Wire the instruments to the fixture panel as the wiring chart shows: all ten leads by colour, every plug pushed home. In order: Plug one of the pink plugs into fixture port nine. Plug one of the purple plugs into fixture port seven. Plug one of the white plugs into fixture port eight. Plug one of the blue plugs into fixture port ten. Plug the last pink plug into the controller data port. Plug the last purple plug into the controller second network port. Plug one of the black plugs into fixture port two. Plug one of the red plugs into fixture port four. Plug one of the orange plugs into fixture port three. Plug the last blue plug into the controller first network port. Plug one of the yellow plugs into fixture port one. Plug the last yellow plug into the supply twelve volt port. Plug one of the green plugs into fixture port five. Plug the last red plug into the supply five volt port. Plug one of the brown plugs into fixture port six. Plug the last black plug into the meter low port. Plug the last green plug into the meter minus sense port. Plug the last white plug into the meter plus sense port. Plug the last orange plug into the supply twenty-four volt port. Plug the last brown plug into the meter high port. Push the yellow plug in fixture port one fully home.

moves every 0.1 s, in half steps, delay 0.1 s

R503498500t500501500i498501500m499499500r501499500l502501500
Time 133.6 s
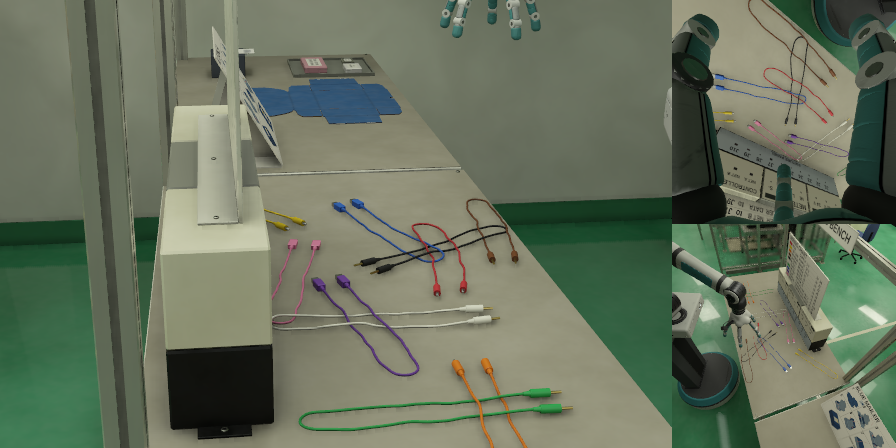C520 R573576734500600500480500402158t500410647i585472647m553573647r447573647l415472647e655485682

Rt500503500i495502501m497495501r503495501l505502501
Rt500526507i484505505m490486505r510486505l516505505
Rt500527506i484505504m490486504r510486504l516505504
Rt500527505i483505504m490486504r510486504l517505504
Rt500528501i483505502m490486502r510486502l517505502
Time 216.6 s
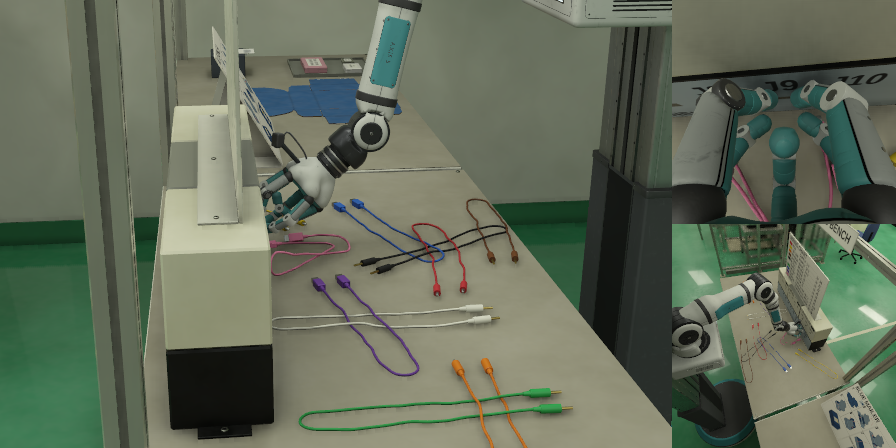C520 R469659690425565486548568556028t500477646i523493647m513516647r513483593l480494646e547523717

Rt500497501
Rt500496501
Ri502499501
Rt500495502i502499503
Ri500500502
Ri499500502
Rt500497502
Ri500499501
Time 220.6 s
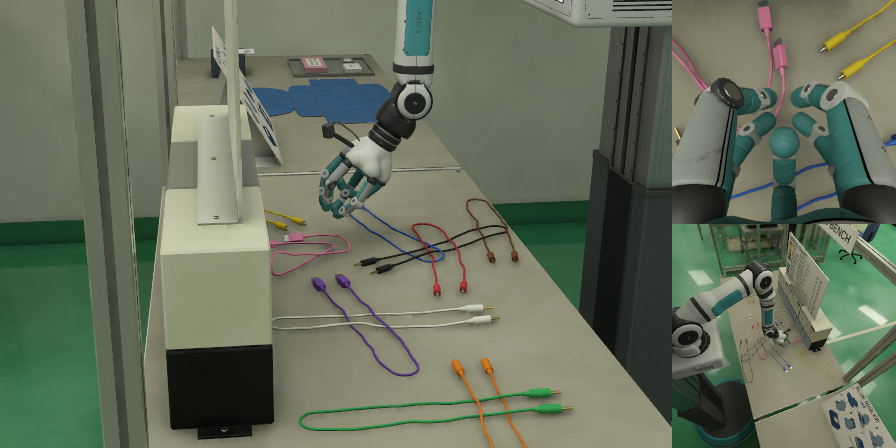C520 R501659710444583493559545567025t500476646i523492647m510513647r513483593l485495647e548506721

R492512500500512500500
R486522498500518500500
R481530496500522500500
R483534495500520500500
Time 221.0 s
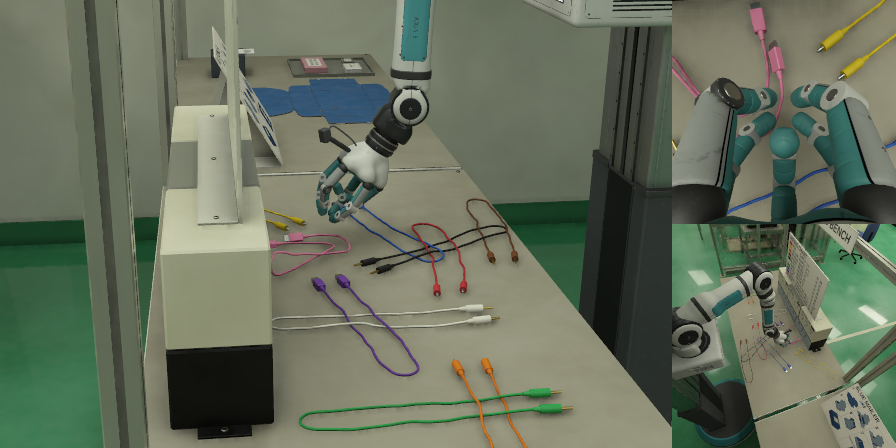C520 R499662710444583498565545562025t500476646i523492647m510513646r513483593l485495647e548510719

R487534496500516500500
R494530500500510500500
R499522501
R501512501
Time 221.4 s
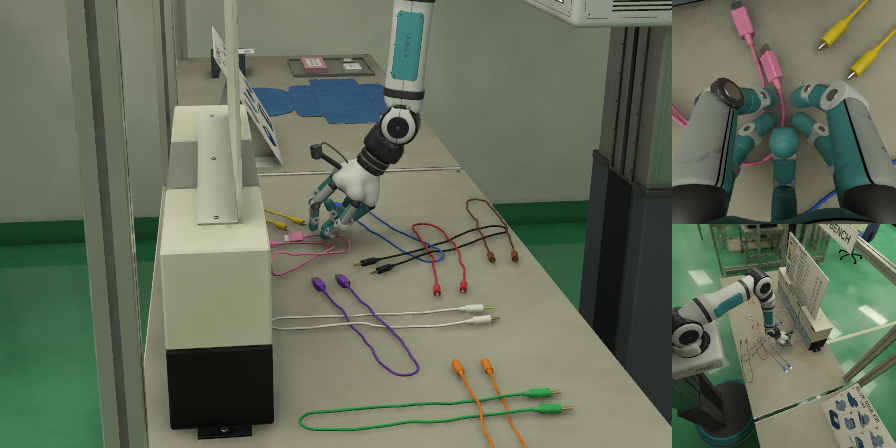C520 R495671709445583505572545553025t500476646i523492647m510513646r513483593l485495647e548519716

R503506503
hold
R500502503m498501501l498502501
Rl497503501
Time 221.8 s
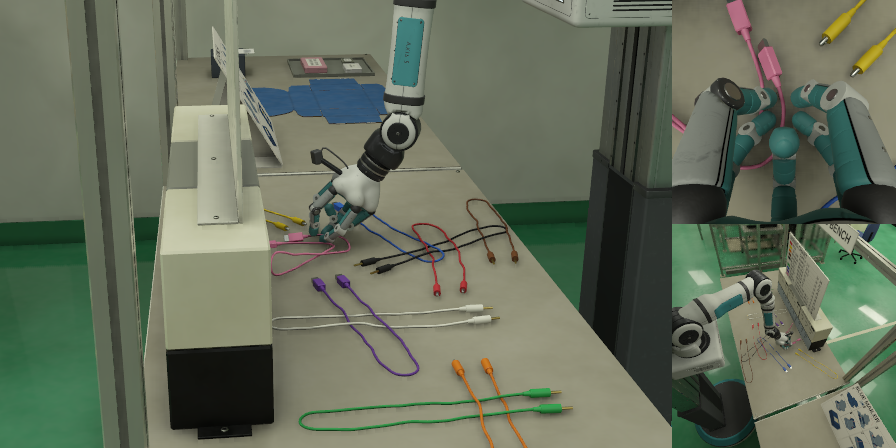C520 R495672709444583505572545553025t500476646i523492647m510512646r513483593l486494646e548520716

Rm497503501l497504501
Rm493496499l506506499
Rm489489491l513507492
Rm490490492
hold
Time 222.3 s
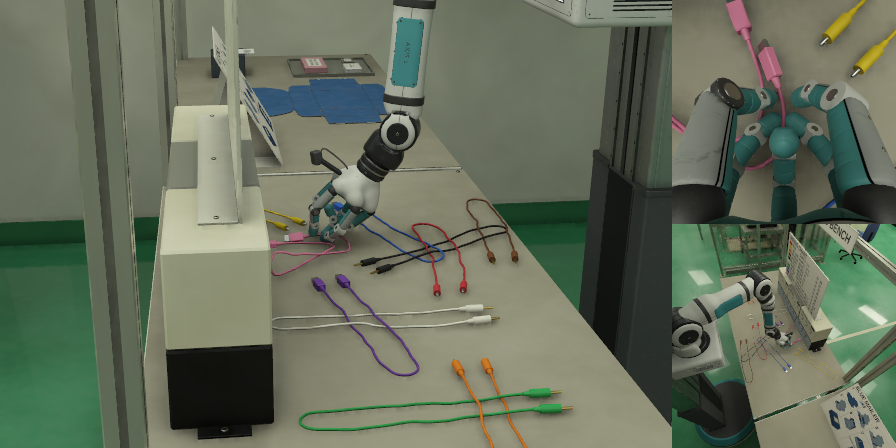C520 R495672709445583505572545553020t500476646i523492647m505507644r513483593l491497644e548520716

Rl508505495
Rm494494495l508505495
hold
hold
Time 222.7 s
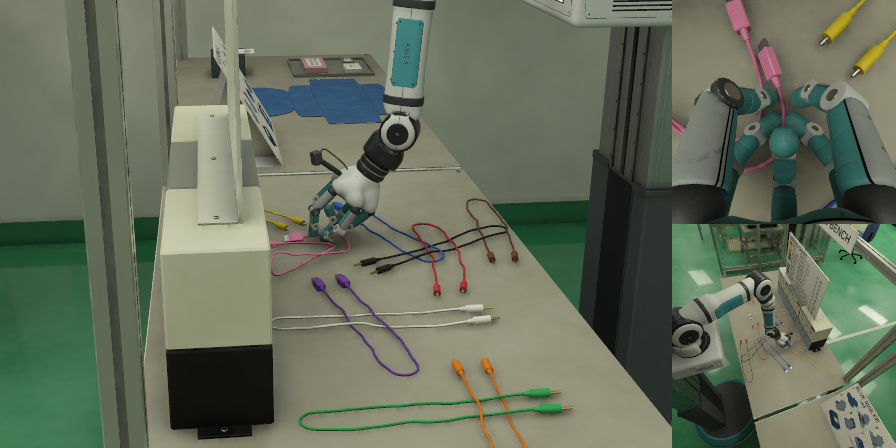C520 R495672709444583505572545553020t500476646i523492647m505507644r513483593l491497644e548520716

hold
hold
R506498508
R510498515499502501500
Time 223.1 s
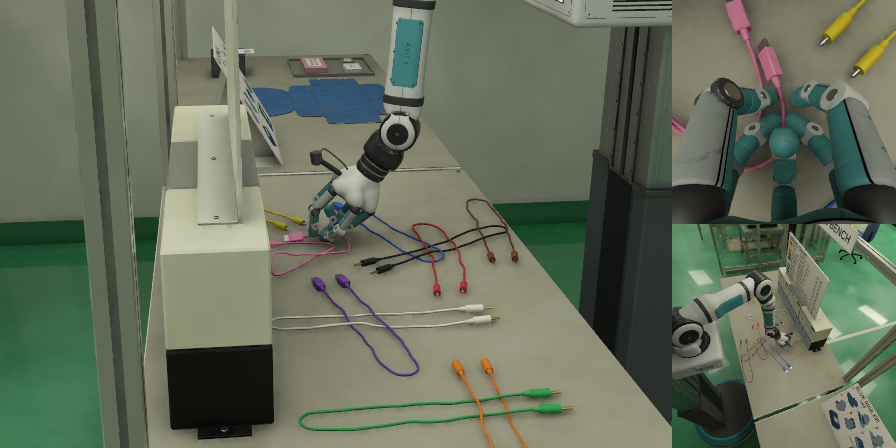C520 R496672709445583505572545553020t500476646i523492647m505507644r513483593l491497644e548520717

R515498525
R518498530
R520498532500502500500
R520498532
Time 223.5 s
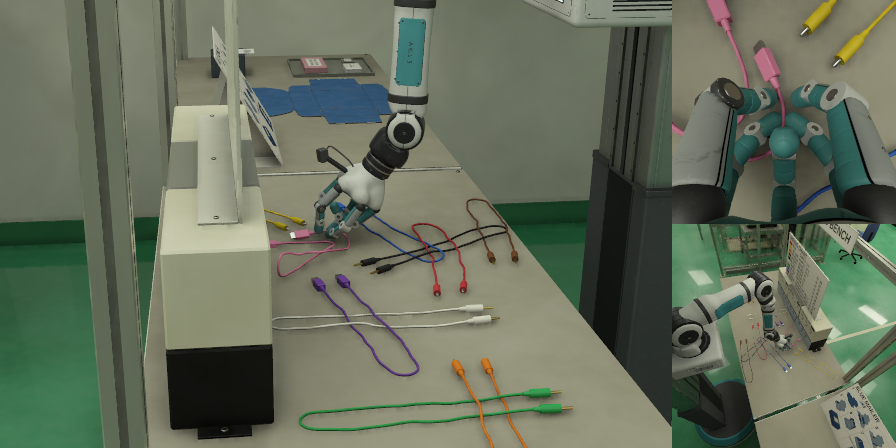C520 R498672714444583505572545552020t500476646i523492647m505507644r513483593l491497644e547520718

R520496532500502500500
R521498533
R520498532
R521498533500502500500
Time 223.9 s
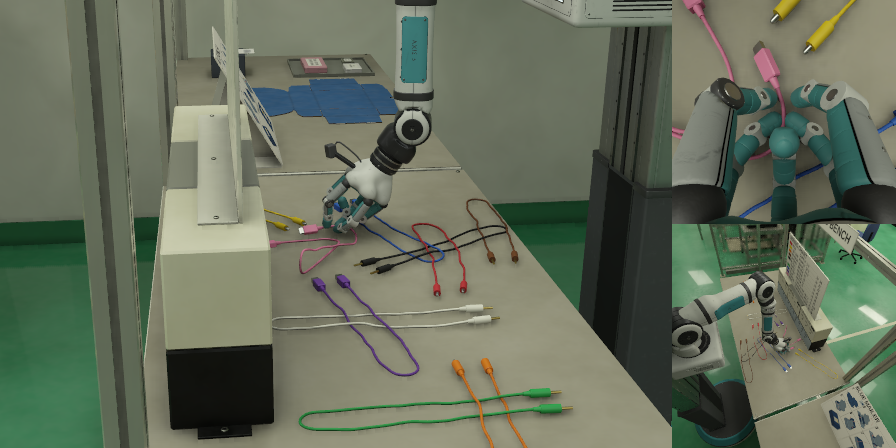C520 R503672722444583506573545551020t500476646i523492647m505507644r513483593l491497644e545519722

R521498533
R520500532
R517500526500502500500
R512498519
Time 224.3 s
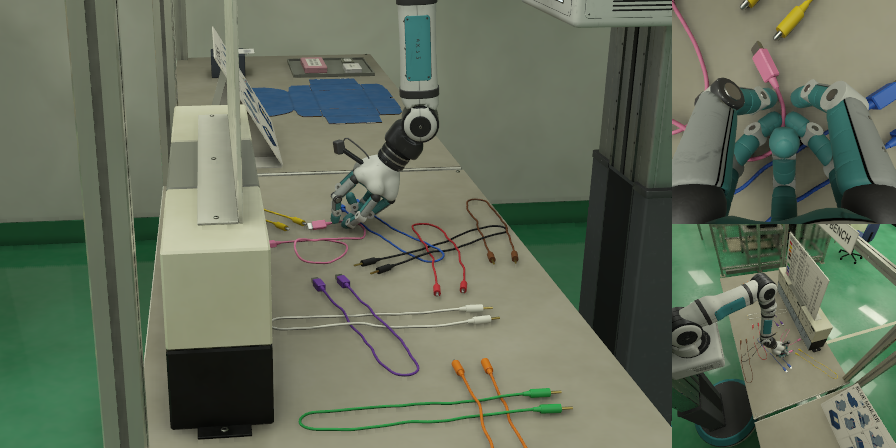C520 R507672728445583507574545550020t500476646i523492647m505507644r513483593l491497644e544518725

R507498510
hold
hold
hold
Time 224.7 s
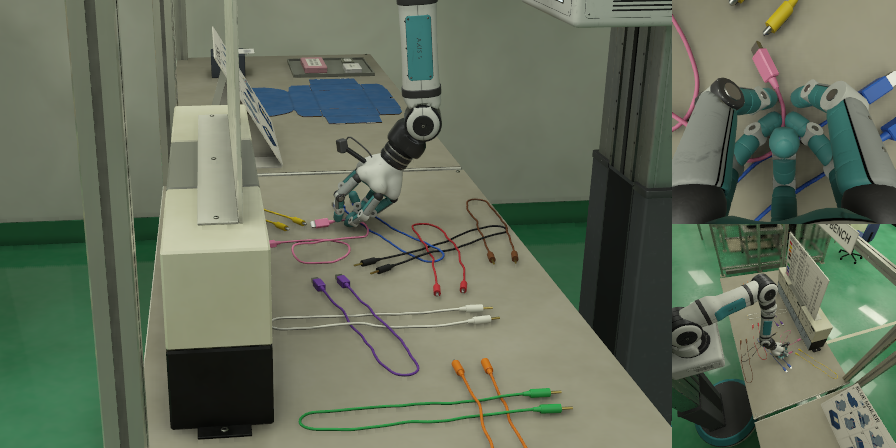C520 R507672729444583507574545550020t500476646i523492647m505507644r513483593l491497644e543518726

Rm500502500l493499502
Rm505508502l491498502
Rm506508503l491497503
Rm506507503l490496504
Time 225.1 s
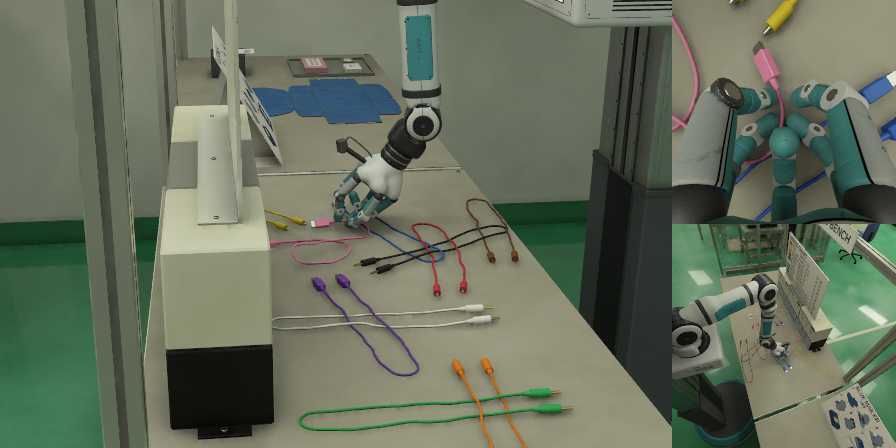C520 R507672729444583507574545550024t500476646i523492647m508511644r513483593l486496644e543518726

Rm508509504l488496504
Rm508510504l488496504
Rm508511504l487497504
Rm507512504l486499504
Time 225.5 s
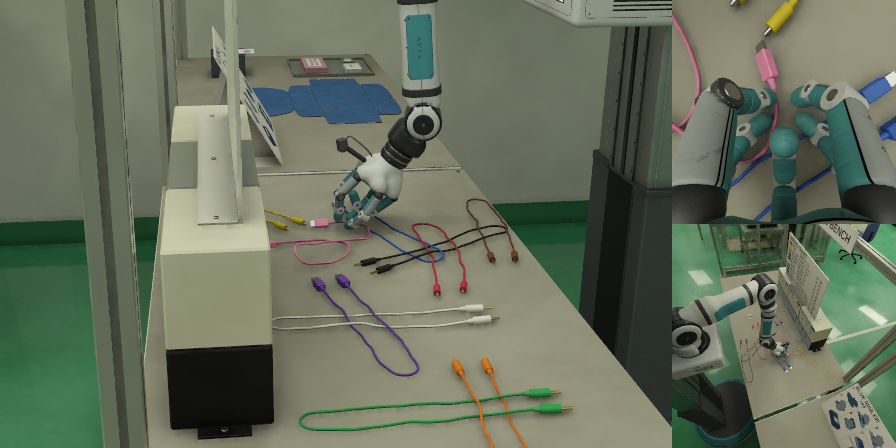C520 R507672729444583507574545550028t500476646i523492647m513516646r513483593l481492646e543518726

Rm504512504l486500504
Rm501511504l489502504
hold
hold
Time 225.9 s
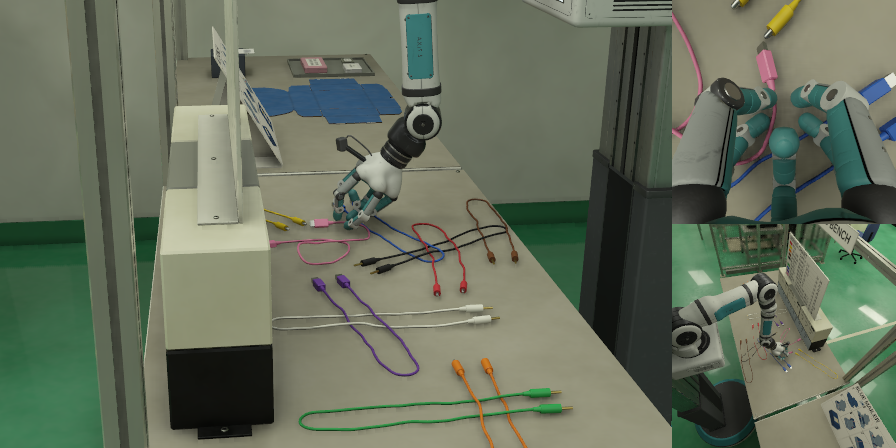C520 R507671729444583507573546550030t500476646i523492647m514518647r513483593l479493647e544518726

hold
R504500504
R504494504
R503482503
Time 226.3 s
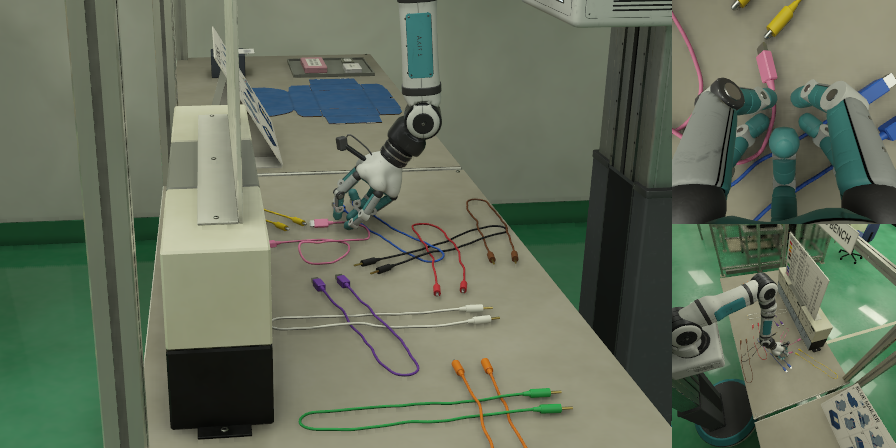C520 R507671729444583507574545550031t500476646i523492647m514520648r513483593l477493648e544517726

R503472503m497494498l507501498
R501466501m496489496l512500496
R501466501m497492497l509500497
R501474501m499498499l502500499
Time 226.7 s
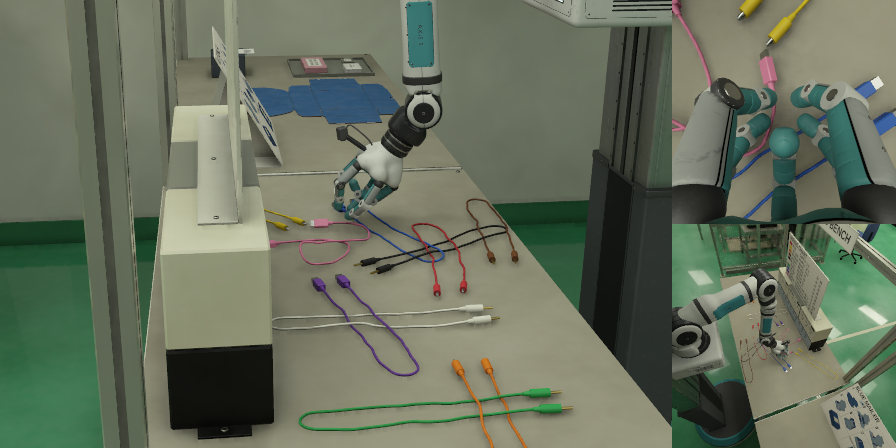C520 R508664729445583507574545550028t500476646i523492647m511516647r513483593l481494647e544511726

R500482503
hold
hold
R501498501
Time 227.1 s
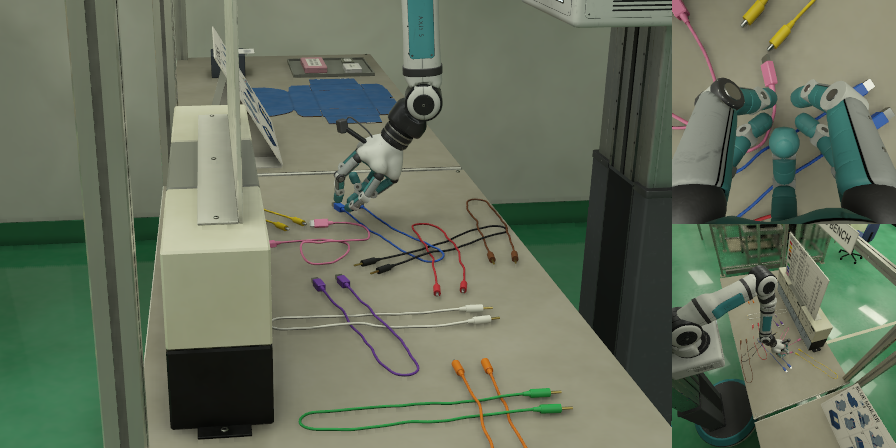C520 R507662729445583507574545550028t500476646i523492647m511516647r513483593l481494647e545509726

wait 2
B500504500
B500511500
B500520500
B500528500
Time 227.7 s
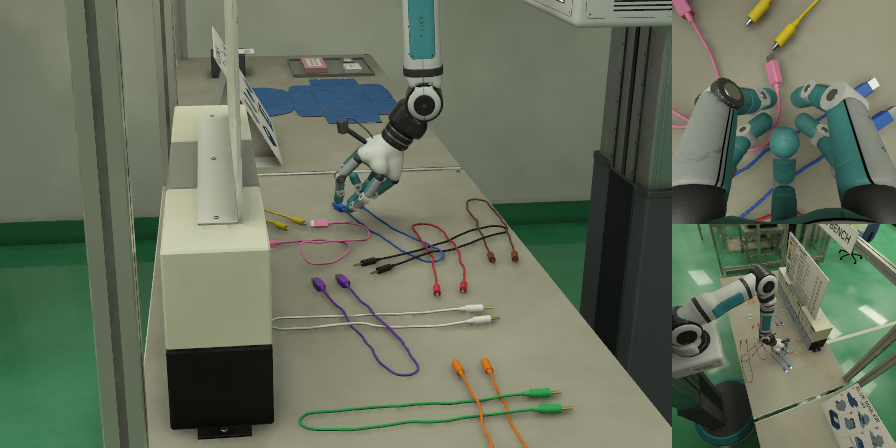C520 R508662725445583507574545550028t500476646i523492647m511516647r513483593l481494647e545508722

B500535500
B500541500
B500546500
B500551501
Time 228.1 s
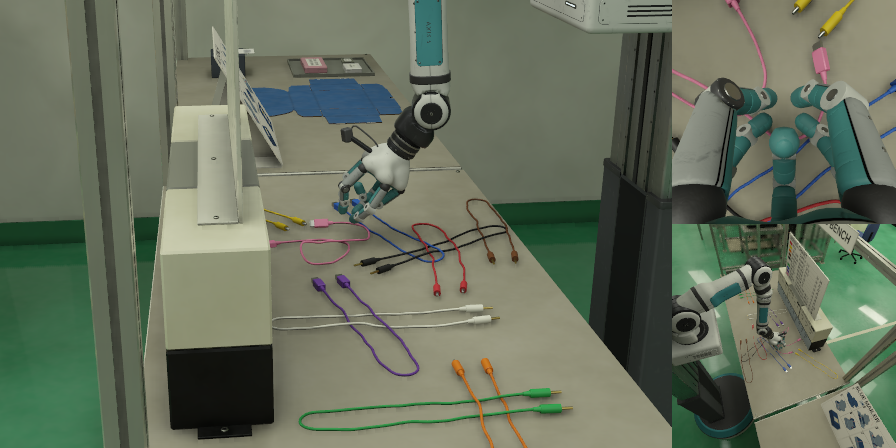C520 R510662708445583507574545550028t500476646i523492647m511516647r513483593l481494647e548508705

B500556501
B500560500
B499562500
B499562500
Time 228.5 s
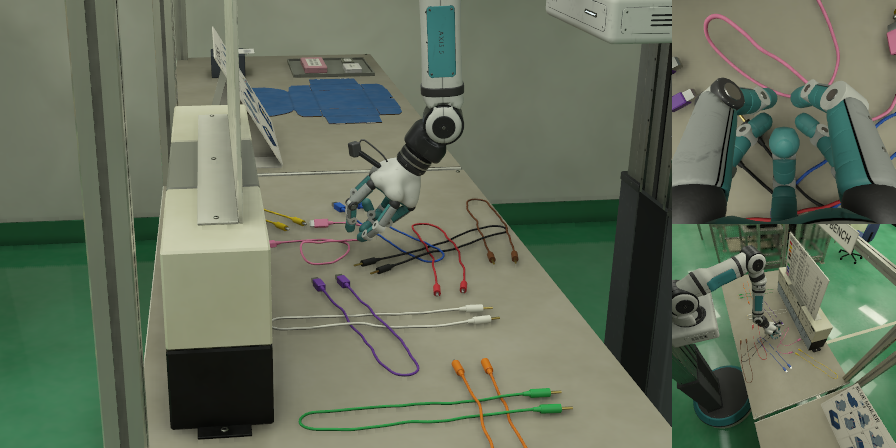C520 R514662682445583507574545550028t500476646i523492647m511516647r513483593l481494647e551508679

B500562501
B500561501
B500559500
B500556500
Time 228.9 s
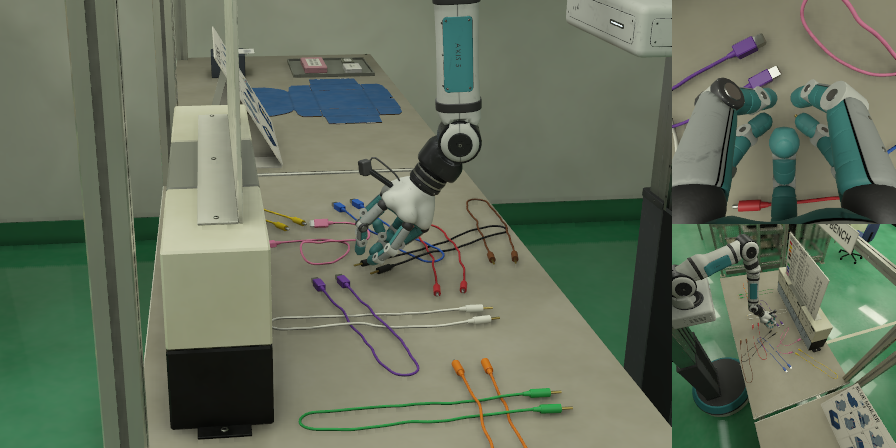C520 R517662658444583507574545550028t500476646i523492647m511516647r513483593l481494647e554508659

B500552500
B500547500
B500541500
B500534501
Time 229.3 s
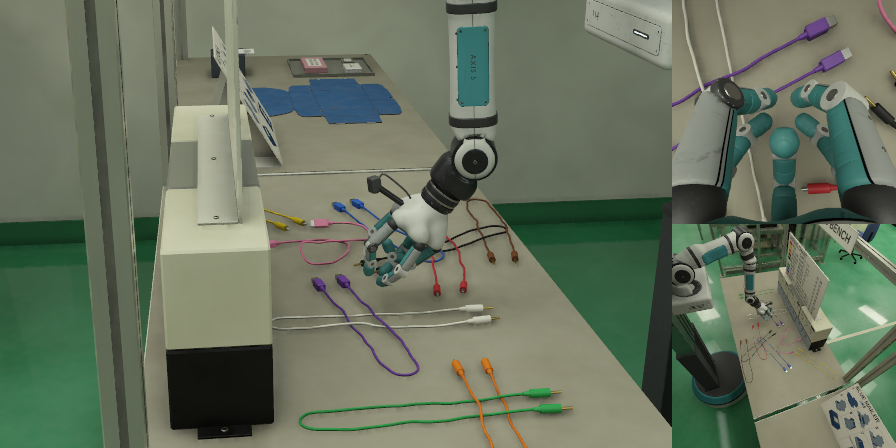C520 R520662637444583507574545550028t500476646i523492647m511516647r513483593l481494647e557508636

B499527501
B500519500
B500511500
hold
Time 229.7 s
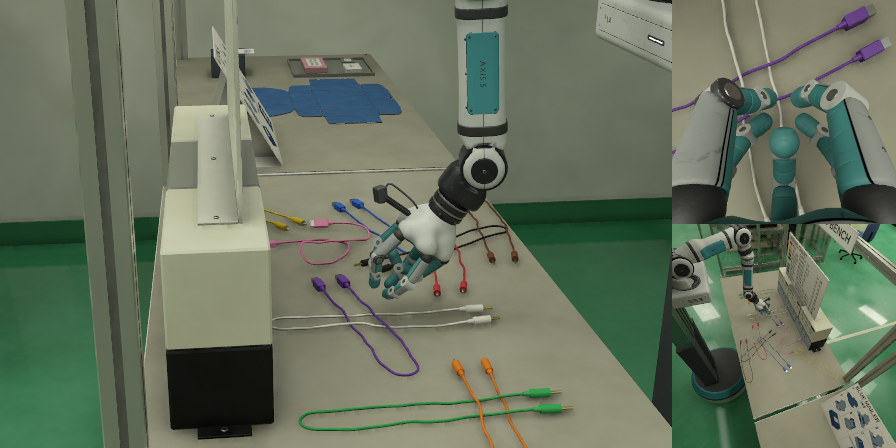C520 R521662626444583507573545551028t500476646i523492647m511516647r513483593l481494647e558508624

hold
R503498503500506500500
R503498500500516503500
R506496497500528503500
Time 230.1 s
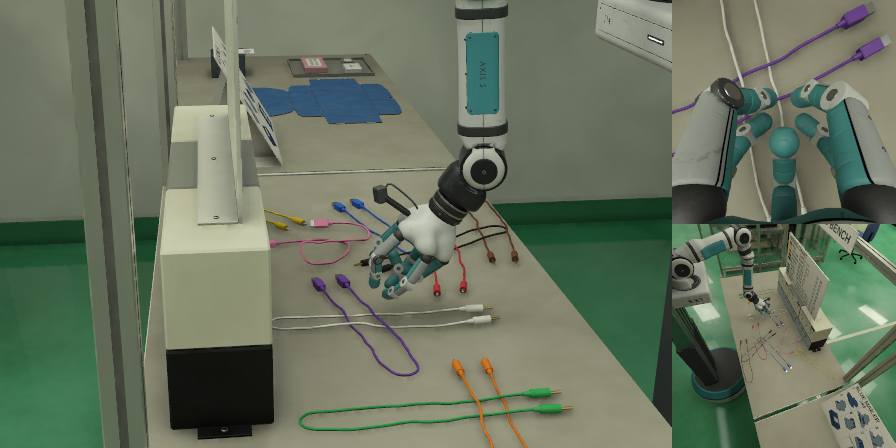C520 R521662626444583510576546546028t500476646i523492647m511516647r513483593l481494647e559509622

R507494498499538504500
R506494503500548506500
R506496505500556506500
R507494504499560507500
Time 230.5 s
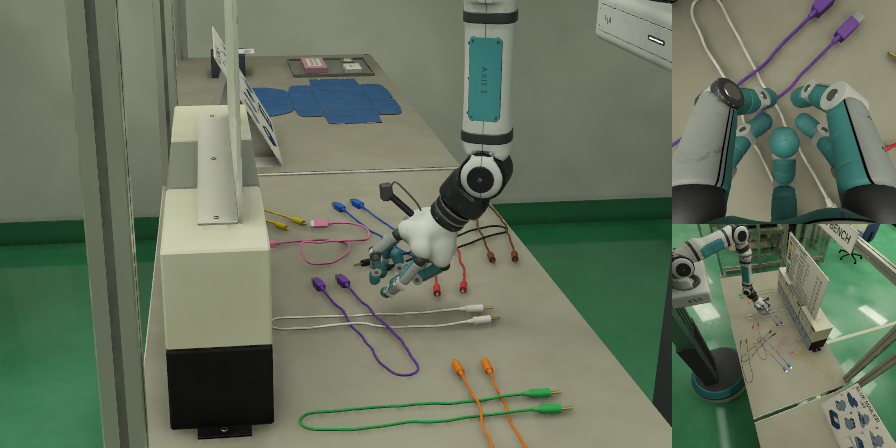C520 R522661626448581528585549518028t500476646i523492647m511516647r513483593l481494647e563509614

R506494503499560507500
R506494503499560504500
R506496505499560504500
R505494507499560507500
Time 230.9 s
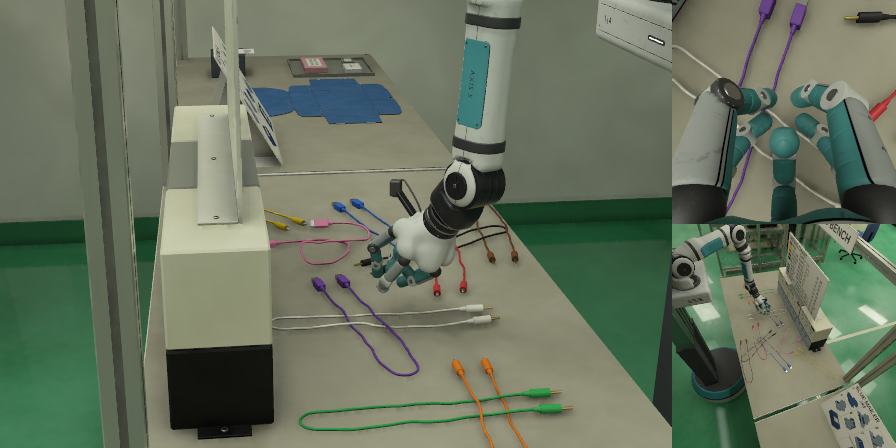C520 R523660627459579545583552483028t500476646i523492647m511516647r513483593l481494647e565510610

R503494508499560507500
R502494507497560506500
R502494510499558504500
R500494511499558504500
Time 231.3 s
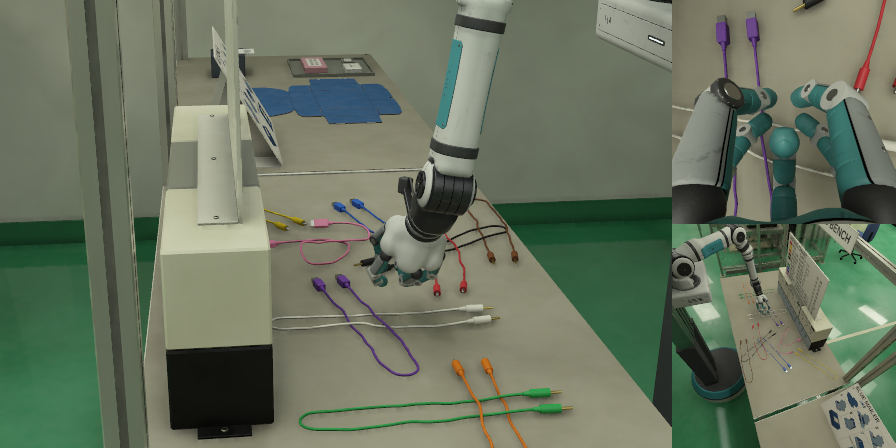C520 R524660629482578560562556445028t500476646i523492647m511516647r513483593l481494647e564514610

R500494511497560506500
R499494513497560506500
R498494514497560506500
R495494517497560506500
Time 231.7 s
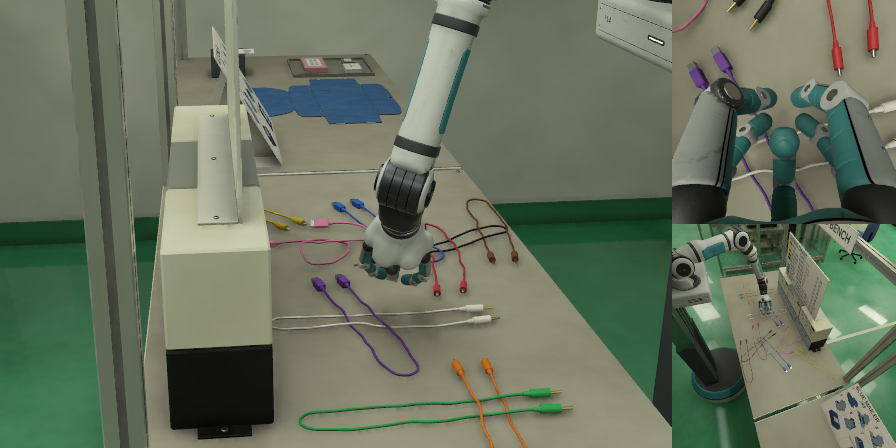C520 R524659631506579561529557423028t500476646i523492647m511516647r513483593l481494647e561518615

R495494520497558506500
R495494520497558506500
R494494521497558506500
R492494523497558506500
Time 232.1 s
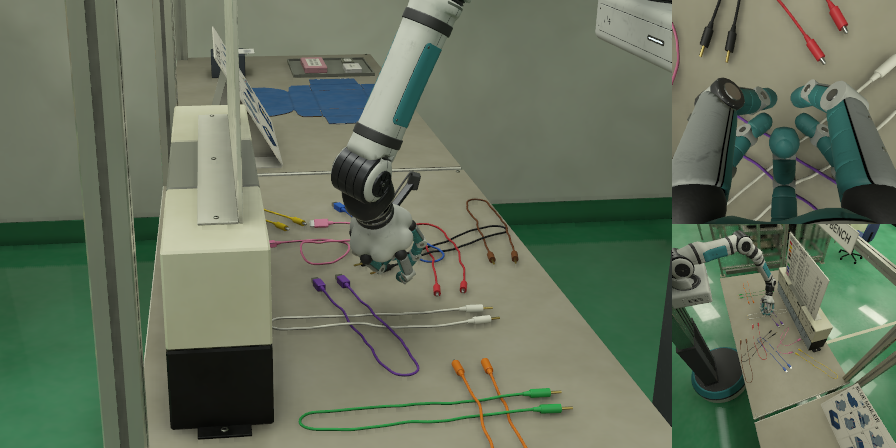C520 R523658634525581553495556417028t500476646i523492647m511516647r513483593l481494647e558520621

R492494526497560506500
R491494527497560506500
R490492529496558504500
R488492530496558504500
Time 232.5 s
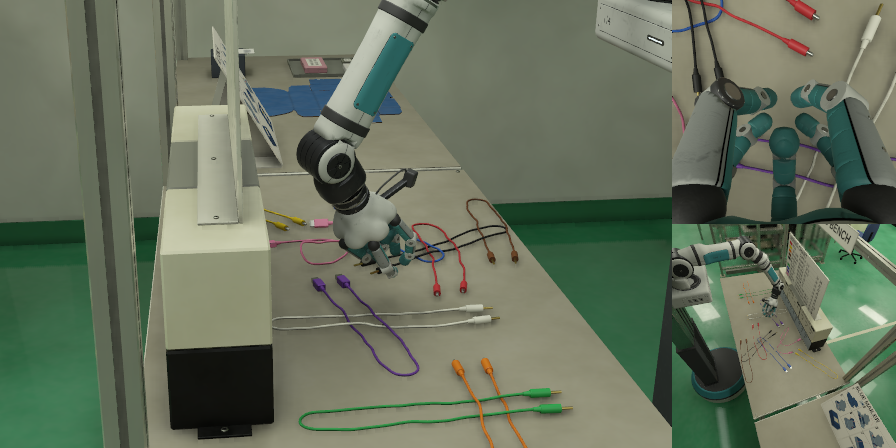C520 R522657639542583536457554427028t500476646i523492647m511516647r513483593l481494647e554522632

R488494533497558506500
R487494534496558507500
R486494536495560506500
R484494537493560505500
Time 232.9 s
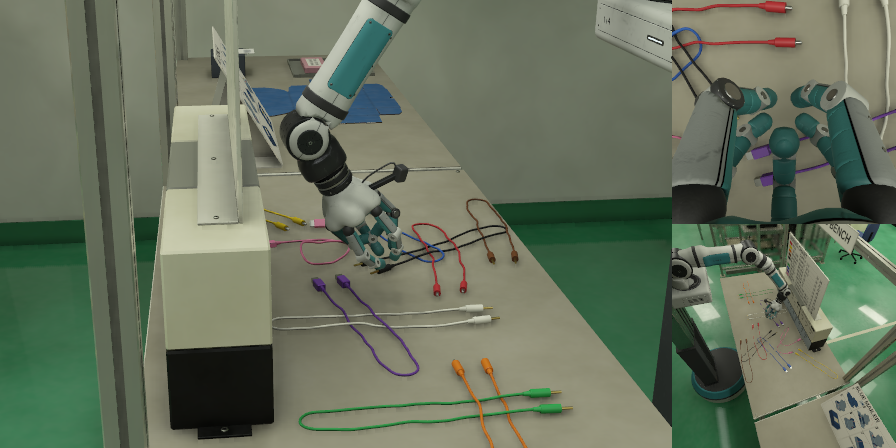C520 R519656645550586513427549452028t500476646i523492647m511516647r513483593l481494647e551522644

R486494539493558505500
R485492540495558506500
R483494542496558504500
R482494543493558505500
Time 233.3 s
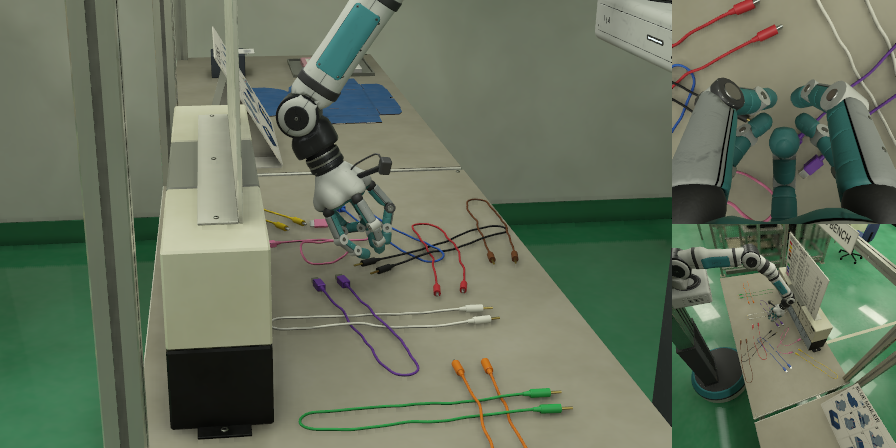C520 R515655652547588487412545487028t500476646i523492647m511516647r513483593l481494647e550521657

R482494543493558505500
R482494546493558505500
R482494546492558506500
R481494547492560506500
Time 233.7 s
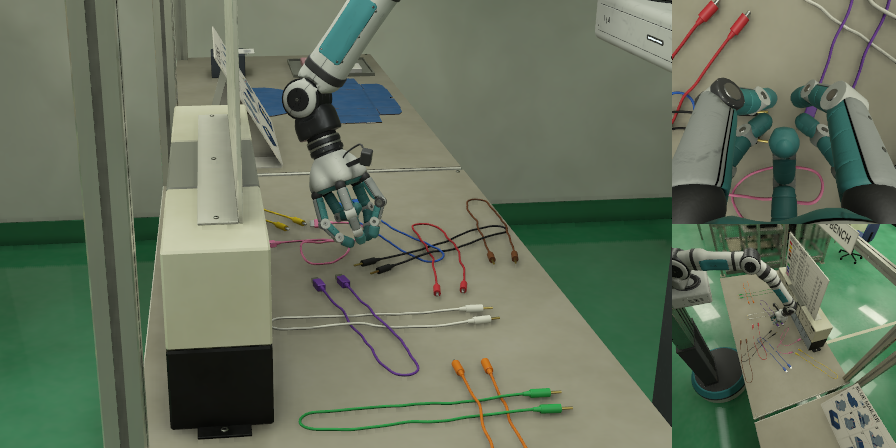C520 R509654662531587462414543529028t500476646i523492647m511516647r513483593l481494647e552519674

R479494549492560506500
R479494549492558506500
R479494549492558506500
R476494549490558507500
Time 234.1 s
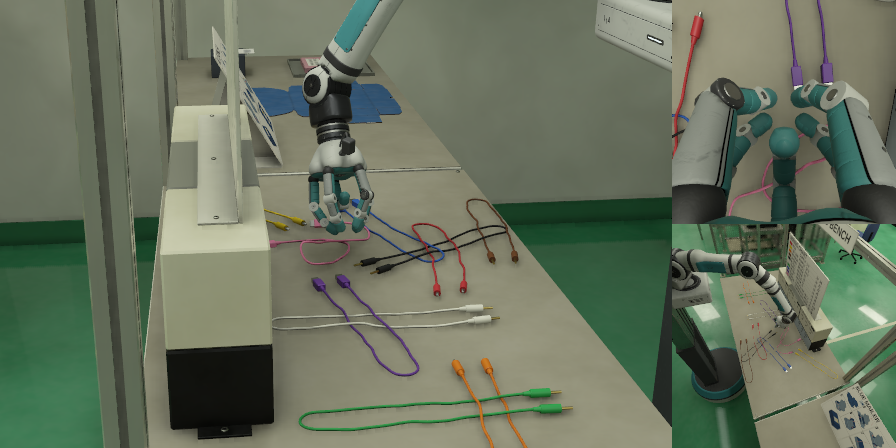C520 R504653671510586449430542557028t500476646i523492647m511516647r513483593l481494647e554517683

R476494549490558507500
R476494552489558506500
R476494552489558506500
R475496550489558509500
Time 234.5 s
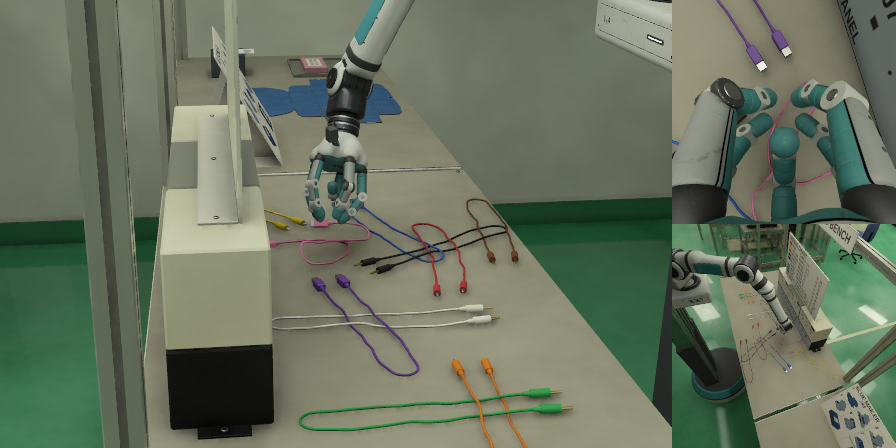C520 R497652682483581444459545579028t500476646i523492647m511516647r513483593l481494647e558515693

R475496550489556509500
R475496550489556509500
R474494552488558510500
R475496550488558510500
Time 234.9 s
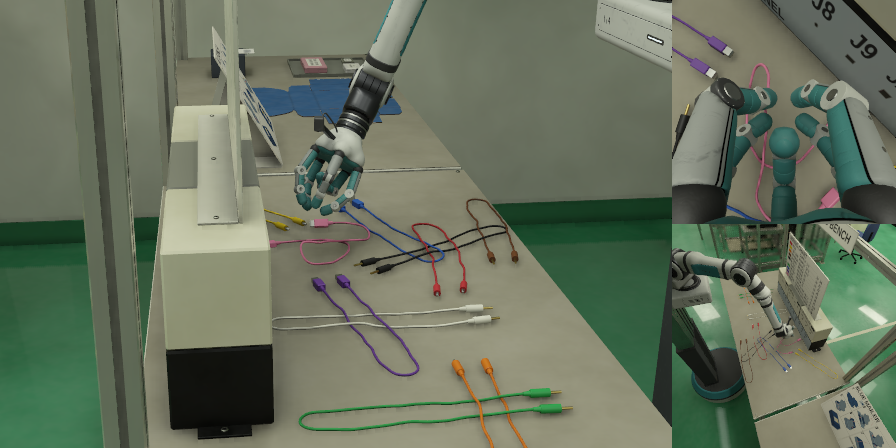C520 R489651695452574453496552585028t500476646i523492647m511516647r513483593l481494647e562515701

R475500548488554510500
R477512539489546509500
R481524532493538507500
R488536522496526504500
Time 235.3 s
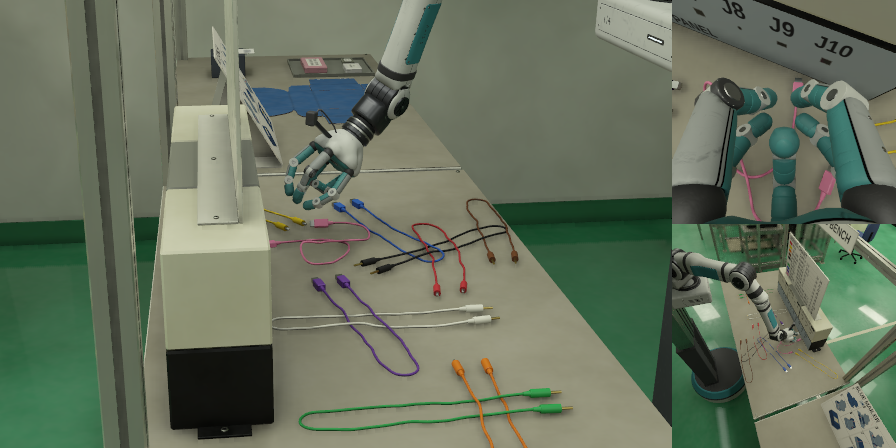C520 R484654705433567467522560577028t500476646i523492647m511516647r513483593l481494647e563519703

R496542510497514503500
R499538504
R500526500500502503500
R501512499
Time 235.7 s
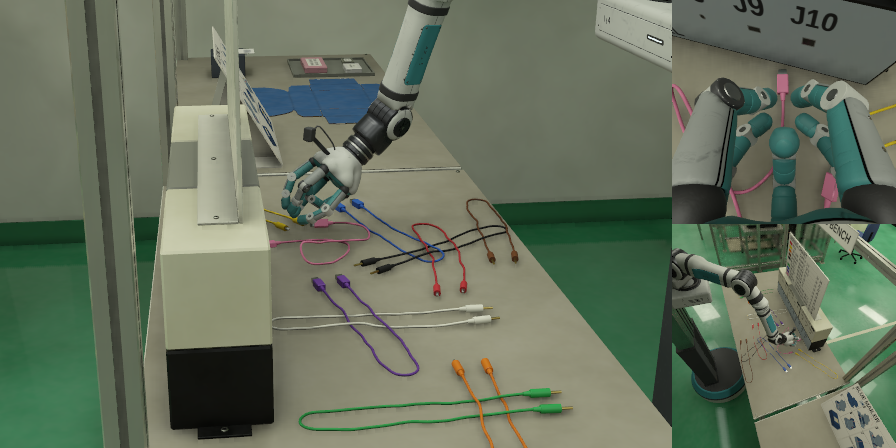C520 R483662707430566471526561574028t500476646i523492647m511516647r513483593l481494647e563528703

hold
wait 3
R503498497
R503498494
hold
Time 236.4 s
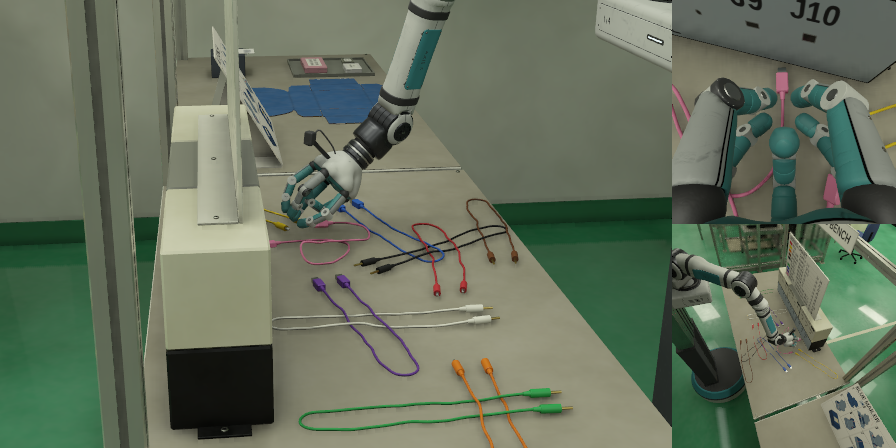C520 R483662706430565471526561575028t500476646i523492647m511516647r513483593l481494647e563529703

hold
hold
R496500496
R490502493500498500500
R480508489
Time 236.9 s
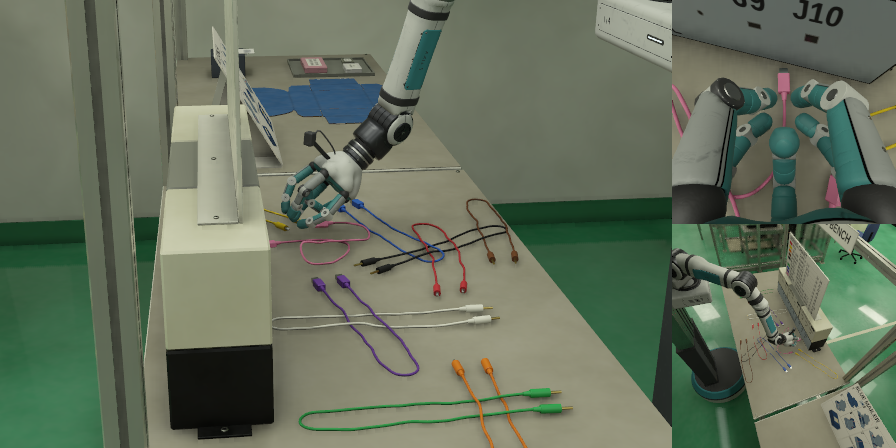C520 R482663706430565471526561575028t500476646i523492647m511516647r513483593l481494647e562529703

R471514487500498500500
R470518486500498500500
R473520488500498500500
R480522492
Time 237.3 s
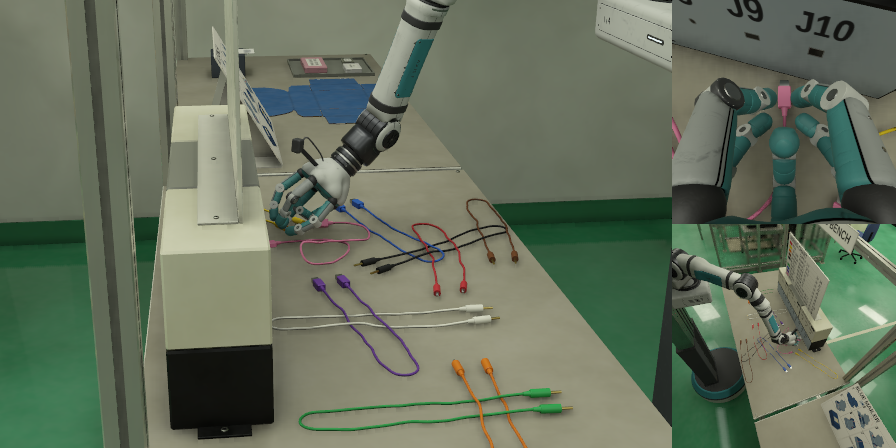C520 R475666703431566469525561575028t500476646i523492647m511516647r513483593l481494647e561536699

R490524493
R496520496
R499514499
R503508500
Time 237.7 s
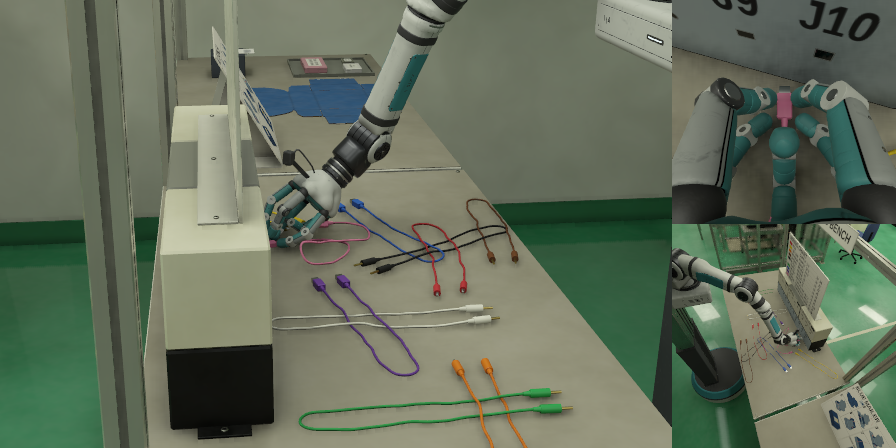C520 R473672702431566469525561575027t500476646i523492647m512516646r513483593l481494647e561542698

R503506500m501502501
Rm500504502l498502501
Rm500506502l496504501
Rm500509503l495506502
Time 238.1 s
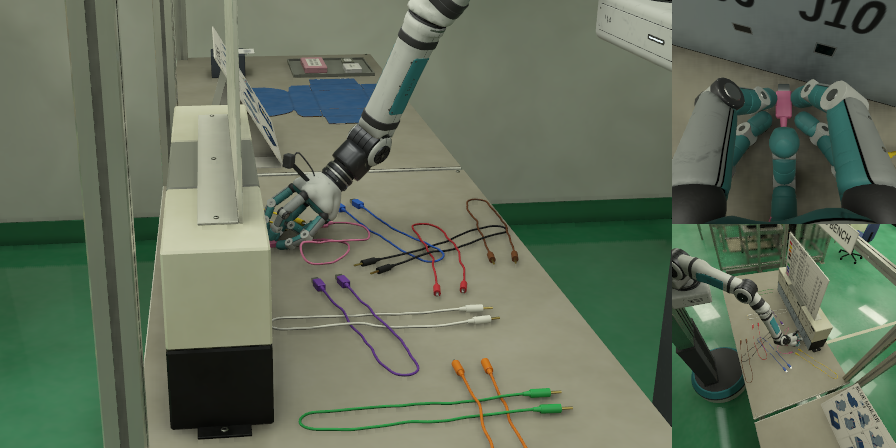C520 R473672702431565469525561575027t500476646i523492647m512514646r513483593l482492646e562543698

Rm499511503l494508501
Rm492497500l505508500
Rm492492496l513507492
hold
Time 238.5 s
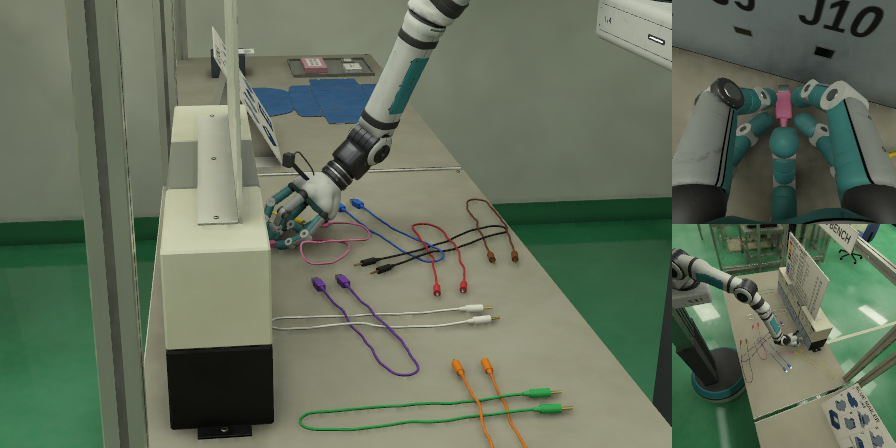C520 R473672702431565469525561575024t500476646i523492647m509512646r513483593l486496645e562543698

Rm496498499l505503496
Rm496498499l504502498
Rm496499499l505503496
Rm495498499l507504495
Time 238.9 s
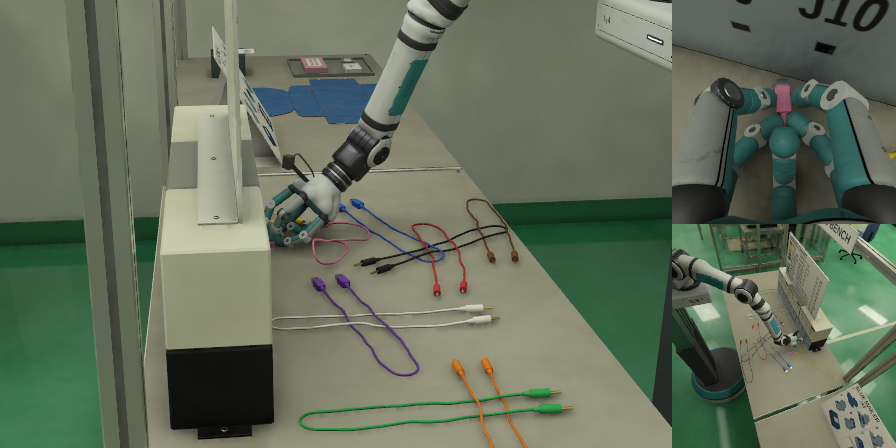C520 R473673702431566469525561575021t500476646i523492647m506508644r513483593l493499640e562543698

Rm494498498
Rl506504495
Rl507504495
R501500499500498500500l508504494
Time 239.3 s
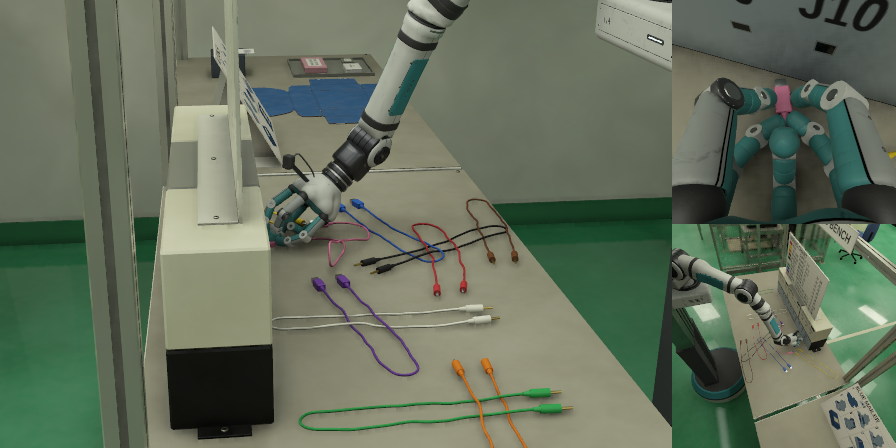C520 R473673702431566469525561575021t500476646i523492647m506508645r513483593l493500640e562543698

hold
Rm494499498
Rm492492495l509502496
Rm491489491l513503490
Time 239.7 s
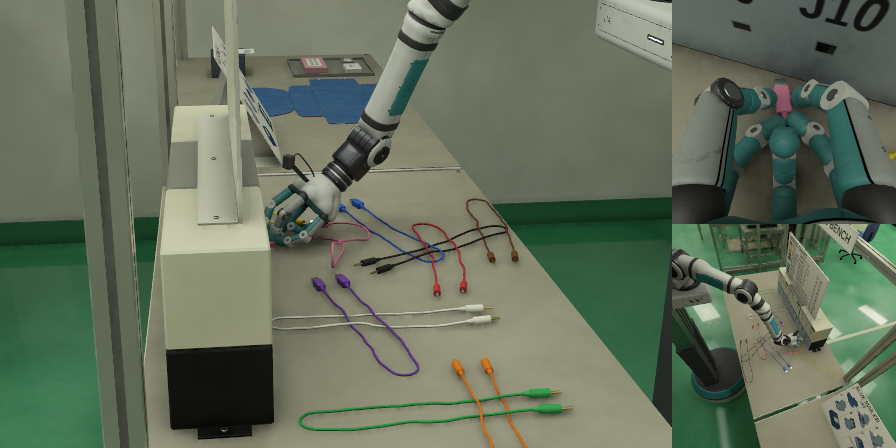C520 R473673702431566469524561575021t500476646i523492647m507507645r513483593l493500640e562544698

hold
Rm490492491l511505489
Rm489494492
hold
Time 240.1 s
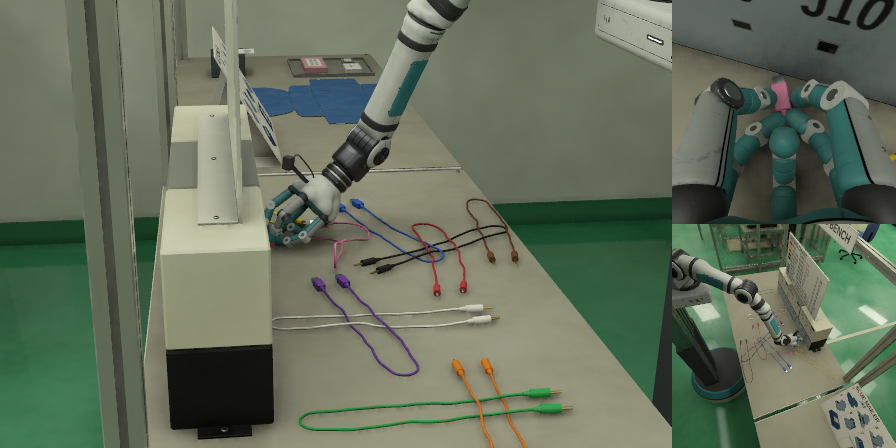C520 R473673702431566469524561575020t500476646i523492647m508504643r513483593l494498639e562544698

Rl511506491
hold
hold
hold
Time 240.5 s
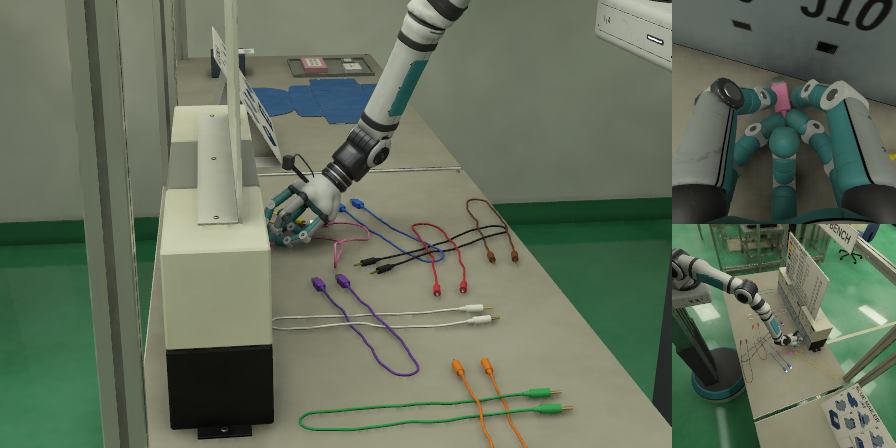C520 R473673702431566469524561575020t500476646i523492647m507505643r513483593l494498640e562544698

R501490499
R501482499
R503474500
R504468498
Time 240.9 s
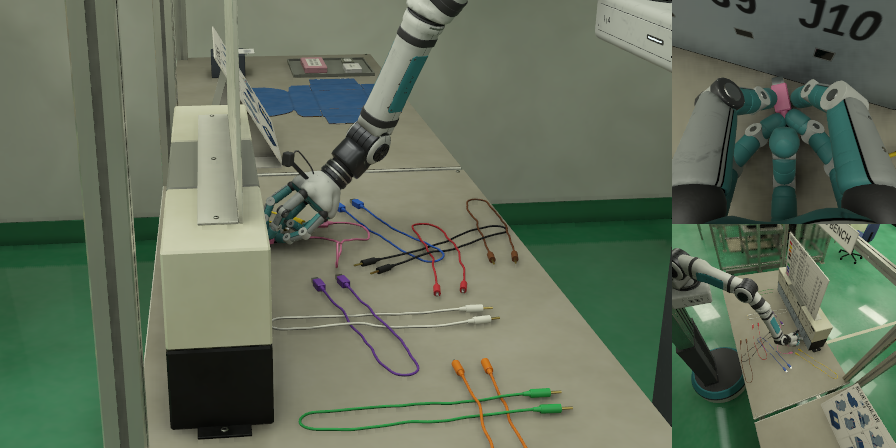C520 R473671702431566469524561575020t500476646i523492647m507505643r513483593l494498640e561542698

R501462499
R501460499
R501468499
R503478500
